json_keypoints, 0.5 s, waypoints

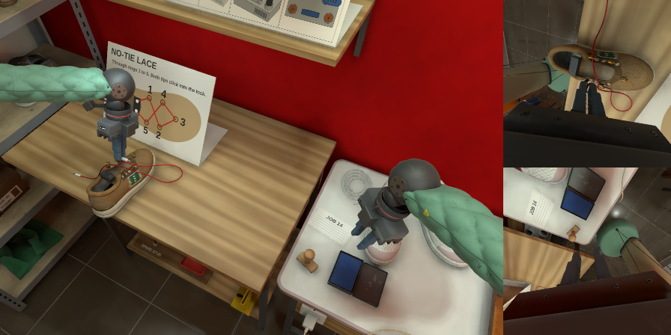R 569 -430 197, -11 24 -97, -90 -44 0, 24. L 697 247 153, -36 9 -93, 91 -20 -37, 6. Base. Camera 152 -287 928, 60 16 -79, 24 -97 -1
{"right": {"points": [582.9, -458.5, 312.7, 589.4, -420.5, 196.9, 549.5, -440.2, 196.7]}, "left": {"points": [740.2, 236.3, 264.9, 708.5, 244.4, 148.7, 685.2, 249.4, 158.3]}, "base": [0.0, 0.0, 0.000]}

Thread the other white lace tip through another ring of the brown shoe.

{"right": {"points": [583.4, -458.9, 312.0, 589.8, -420.9, 196.2, 549.9, -440.6, 196.1]}, "left": {"points": [770.9, 369.5, 257.7, 739.5, 378.2, 141.5, 715.7, 383.2, 151.2]}, "base": [-0.1, 0.1, 0.000]}
